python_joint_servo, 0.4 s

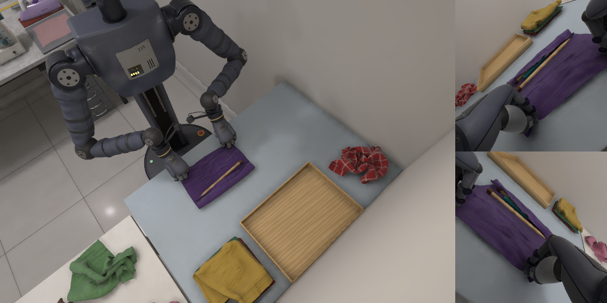R joints 11 24 -49 121 -1 -81 42, 415 -58 816, 2 0 -100, 98 22 2, 0, tips 14 40 125, 20 50 125, 2 47 126, -12 47 122, -28 49 109. L joints 5 37 -44 128 0 -80 54, 397 146 816, 2 0 -100, -100 3 -2, 0, tips 15 -39 125, 21 -46 124, 4 -49 126, -12 -47 122, -28 -49 109. Torso joints 727. Base. Camera 939 -85 1835, -44 20 -88, 53 84 -8
right.servo_j([0.196, 0.411, -0.847, 2.110, -0.010, -1.407, 0.737])
right.gripper.move(0.000)
right.move_thumb(0.014, 0.040, 0.125)
right.move_index(0.020, 0.050, 0.125)
right.move_middle(0.002, 0.047, 0.126)
right.move_ring(-0.012, 0.047, 0.122)
right.move_little(-0.028, 0.049, 0.109)
left.servo_j([0.095, 0.642, -0.767, 2.238, 0.002, -1.395, 0.934])
left.gripper.move(0.000)
left.move_thumb(0.015, -0.039, 0.125)
left.move_index(0.021, -0.046, 0.124)
left.move_middle(0.004, -0.049, 0.126)
left.move_ring(-0.012, -0.047, 0.122)
left.move_little(-0.028, -0.049, 0.109)
torso.move(0.727)
base.move(0.000, 0.000, 0.000)

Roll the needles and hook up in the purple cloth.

right.servo_j([0.237, 0.426, -0.829, 2.173, 0.028, -1.465, 0.733])
right.move_thumb(0.019, 0.077, 0.105)
right.move_index(0.019, 0.029, 0.115)
right.move_middle(0.005, 0.037, 0.120)
right.move_little(-0.028, 0.048, 0.109)
left.servo_j([0.130, 0.645, -0.740, 2.302, 0.032, -1.464, 0.915])
left.move_thumb(0.020, -0.076, 0.104)
left.move_index(0.018, -0.028, 0.114)
left.move_middle(0.005, -0.038, 0.119)
